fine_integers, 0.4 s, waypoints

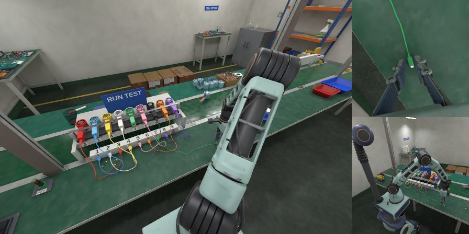R 358 -374 41, 0 0 -100, 98 -19 0, 24. Base. Camera -4 99 717, 67 -32 -67, -43 -90 0
35781,-37358,4104,24228,19998,77,2361,0,0,0

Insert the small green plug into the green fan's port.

35797,-37100,2359,24217,19991,75,2361,-49,12,1
